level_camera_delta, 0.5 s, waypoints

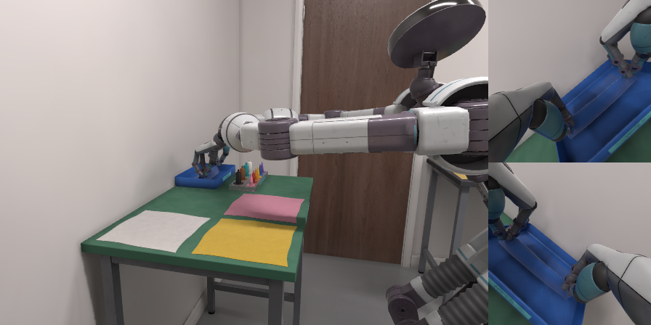R -128 351 1607, -12 99 1, -99 -12 7, 0, tips 17 56 151, 32 58 153, 6 71 154. L -176 353 1411, -11 99 3, 90 12 -41, 0, tips 18 -53 153, 26 -64 155, 6 -67 153. Base. Camera 413, 0 21 98, 100 0 0

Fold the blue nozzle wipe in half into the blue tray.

R513515496498500494500t507519492i497487494m501493497 L514516496498500493501t507477491i503519492m500505497 B500500500
